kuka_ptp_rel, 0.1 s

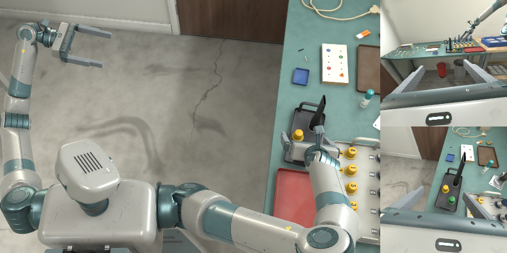R joints 39 143 -70 133 139 -10 156, 331 -607 1058, 70 -3 -71, -14 -99 -9, 128. L joints 66 27 -27 84 -64 85 -41, 650 71 1186, -11 -96 -27, -99 10 4, 128. Torso joints 659. Camera -264 -326 2213, 49 7 -87, 0 -100 -8

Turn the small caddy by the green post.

R: PTP_REL {A1 -2.31, A2 -0.11, A3 -0.06, A4 -0.22, A5 0.07, A6 1.21, A7 0.52}
